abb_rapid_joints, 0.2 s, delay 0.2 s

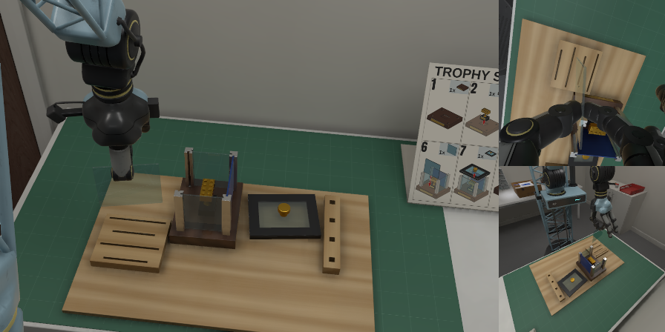R joints -13 17 -2 125 4 31 -15, 584 105 236, 10 5 -99, 92 37 11, 0, tips 0 -11 175, 30 98 175, 0 8 178, -30 96 175. Torso joints 567. Camera -83 -277 963, 70 17 -70, 27 -96 3
MoveAbsJ [-12.6,17.1,-2.4,125.2,4.4,31.4,-15.3], vmax, fine, tool0;
g_MoveTo 0.0;
Set_thumb [0.0,-10.6,175.0];
Set_index [30.3,98.3,174.9];
Set_middle [0.0,8.3,177.7];
Set_ring [-30.3,96.1,175.5];
Set_torso [567.3];

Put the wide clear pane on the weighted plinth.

MoveAbsJ [0.2,19.4,6.4,116.6,4.6,40.5,-53.4], vmax, fine, tool0;
Set_thumb [0.0,15.9,159.4];
Set_index [30.3,94.3,175.9];
Set_middle [0.0,-33.6,149.8];
Set_ring [-30.3,94.6,176.1];
